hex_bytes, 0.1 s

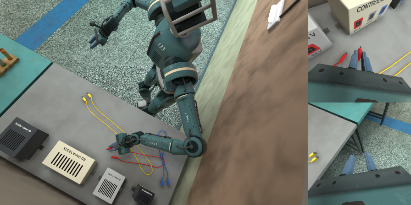R -245 945 771, -65 74 -18, -28 0 96, 31. L -63 1031 124, -66 73 -17, -25 1 97, 11. Base. Camera 1091, 17 91 38, 98 -18 0

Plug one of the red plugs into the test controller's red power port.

800800800800800800B6F88386A82592E7FE6C6FED800800800
